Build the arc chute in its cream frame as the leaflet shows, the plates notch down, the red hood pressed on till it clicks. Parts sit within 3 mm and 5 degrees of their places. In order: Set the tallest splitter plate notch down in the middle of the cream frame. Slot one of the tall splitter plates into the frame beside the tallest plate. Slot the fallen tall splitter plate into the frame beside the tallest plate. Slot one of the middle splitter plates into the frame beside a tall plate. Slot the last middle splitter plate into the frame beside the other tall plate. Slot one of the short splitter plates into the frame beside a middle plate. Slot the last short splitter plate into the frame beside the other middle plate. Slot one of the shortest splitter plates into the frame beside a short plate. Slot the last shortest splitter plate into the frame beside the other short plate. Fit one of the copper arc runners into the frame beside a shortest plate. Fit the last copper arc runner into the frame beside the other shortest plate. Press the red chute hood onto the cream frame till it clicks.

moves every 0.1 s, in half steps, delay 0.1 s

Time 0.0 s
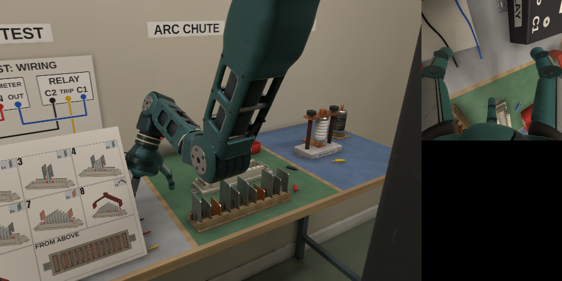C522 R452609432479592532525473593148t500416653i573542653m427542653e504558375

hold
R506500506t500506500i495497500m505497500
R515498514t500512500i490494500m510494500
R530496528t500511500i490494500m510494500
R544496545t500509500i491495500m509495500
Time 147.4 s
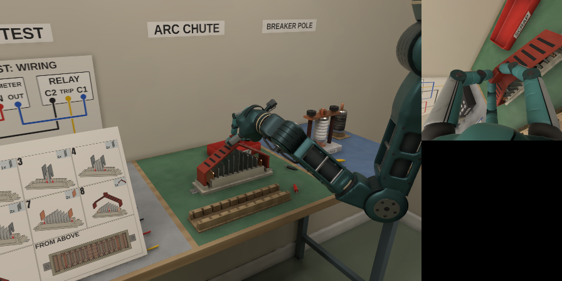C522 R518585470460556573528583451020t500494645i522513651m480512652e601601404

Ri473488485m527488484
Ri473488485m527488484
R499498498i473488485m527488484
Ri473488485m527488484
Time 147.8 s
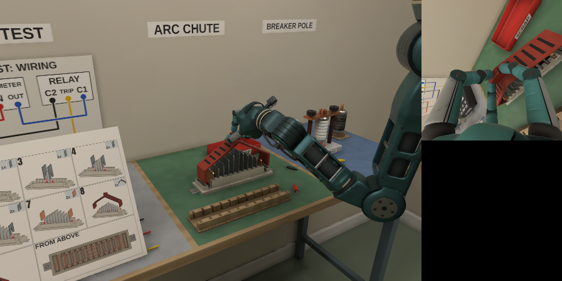C522 R519583471460556573528583451020t500494645i522513651m480512652e600601405

Ri473488485m527488484
R500502500503500501500i473488485m527488484
R502504499i473488485m527488484
R502508499503500501500i473488485m527488484
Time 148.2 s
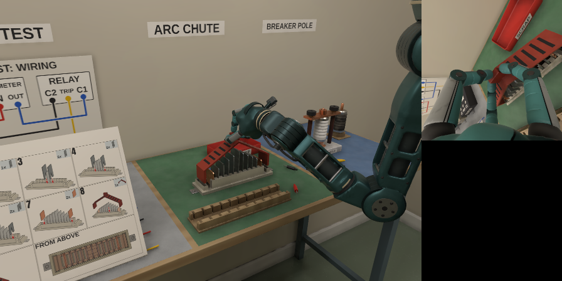C522 R518583471460555573527584452020t500494645i522513651m480512652e600601405

R500508500i473488485m527488484
R500508500i473489485m527488484
R499508498i473489485m527489484
R502510499i473489485m528489484
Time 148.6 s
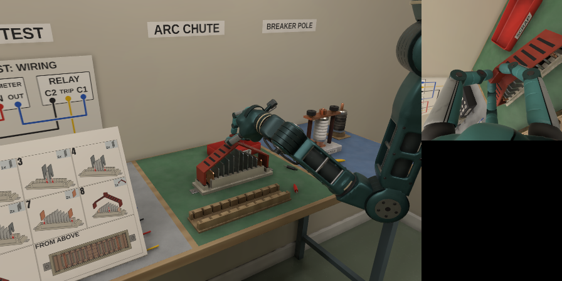C522 R518585471459554574527584453020t500494645i522513651m480512652e602601404

R502510499i473489485m528489484
R500508500i473489485m528489484
Ri473489485m528489484
Ri473489485m528489484
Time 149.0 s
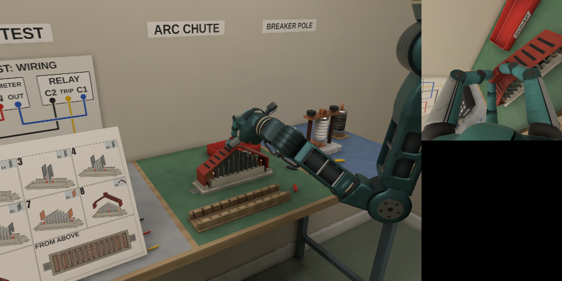C522 R518587471459554574527584453020t500494645i522513651m480512652e603601404

Ri473489485m528489484
Ri473489485m528489484
R502502499i473489485m528489484
R500508500i473489485m528489484
R500514500i473489485m528489484
R500518500i473489485m528489484
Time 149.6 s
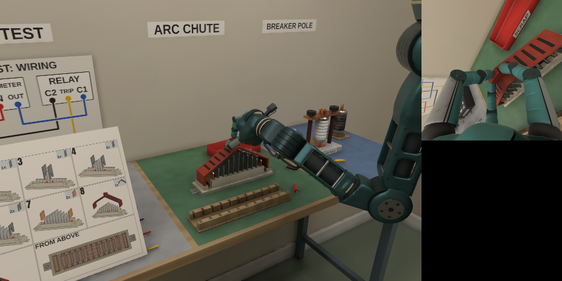C522 R518588471459554574527584453020t500494645i522513651m480512652e603601404

R501520497i473489485m528489484
R499528498i473489485m528489484
R500534500i473489485m528489484
R500538500t500503498i475486486m525486485
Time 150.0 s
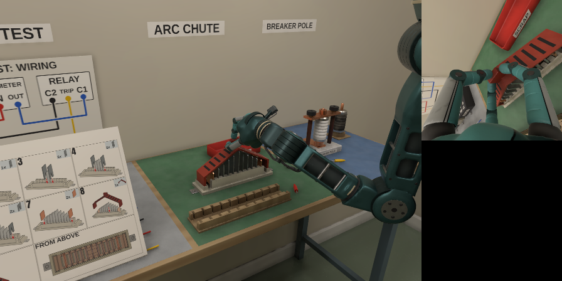C522 R519589470459552574525585454020t500493646i522512651m480512652e604601403

R500542500
R498546501
hold
R498542501
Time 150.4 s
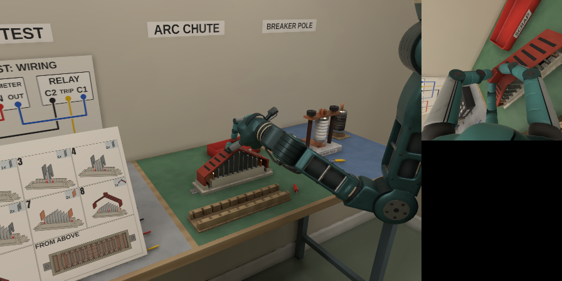C522 R519589471458551575525586455021t500492645i521512651m480512651e605601403

R498530501
R498516501
R498506501
R499498498
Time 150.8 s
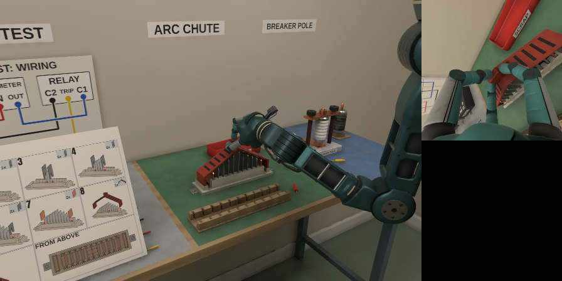C522 R518589471459553574526585454020t500493645i522512651m480512651e604601403

R499496498
R499496498
hold
R499496498
hold
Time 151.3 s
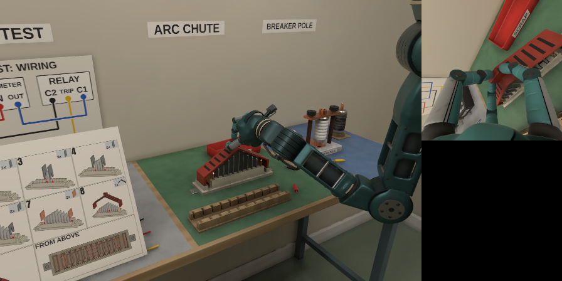C522 R518589471460554574527584453020t500494645i522513652m480512652e604601404

hold
Rt500501500i486492494m514492494
Rt500499500i499500500m501500500
Ri501500500m499500500
Rt500498500i501500499m499501499
Rt500497500i500500499m499501499
Rt500497500i501500499m498501499
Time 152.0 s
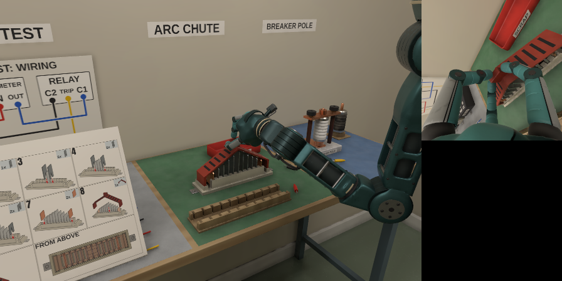C522 R518588470459554574527584453024t500493645i525514652m478513652e603601404

Rt500487504i504502500m495503500
Rt500484506i505503500m496502501
Rt500484506i503502501m498501501
Rt500490504i500500501
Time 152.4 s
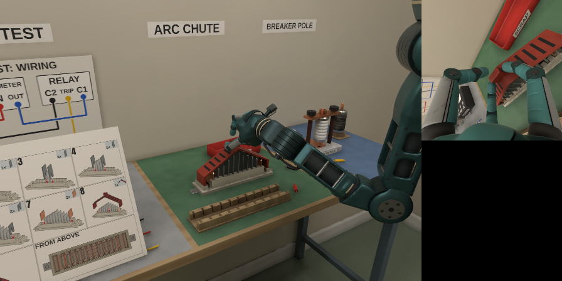C522 R518588470459554574527584453037t500481648i528516652m474515652e603601404

R502496499t500489502i503502500m495503500
R503486497t500486501i508505500m490506500
R504472492503500503500t500485500i510506500m488507500
R507456487510500505500t500490500i507504500
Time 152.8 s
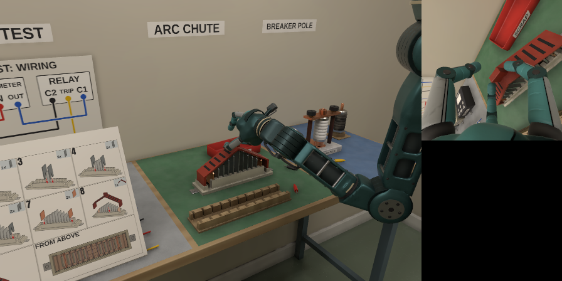C522 R519587470459554574527584453054t500466652i532518653m470517652e603601404

R510450484518500509500
R513450481523500514500
R512456479526500515500
R510460480526500515500
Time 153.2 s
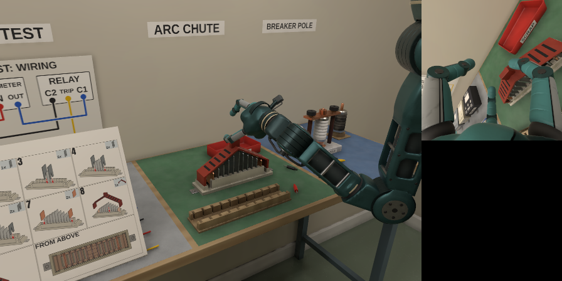C522 R520577467456543579521590463072t500456652i538522653m462522652e605601403

R509466482521500512500
R508466485516500510500
R507470487511500507500
R506480492508500504500
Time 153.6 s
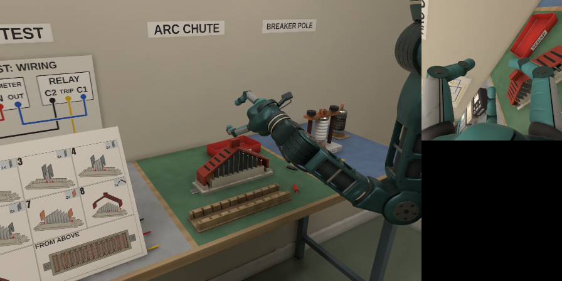C522 R522568463453526584513596477072t500456652i539522653m462522652e610601402

R503488495
hold
R500498500
hold
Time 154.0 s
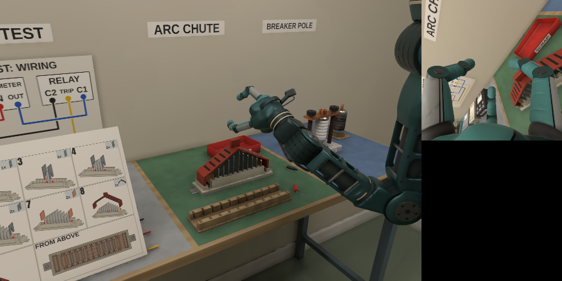C522 R523565462453523585511597480072t500456652i539522653m462522652e610601402

hold
hold
hold
hold
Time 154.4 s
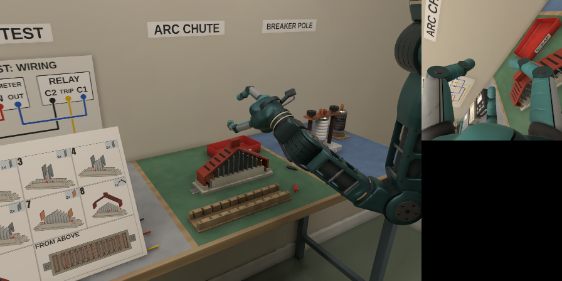C522 R523565462453523585511597480072t500456652i539522653m462522652e610601402

hold
hold
hold
hold
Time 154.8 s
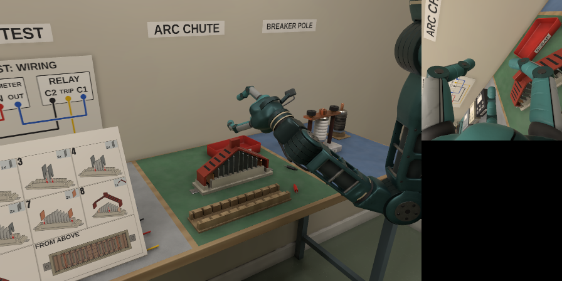C522 R523565462453523585511597480072t500456652i539522653m462522652e610601402

done
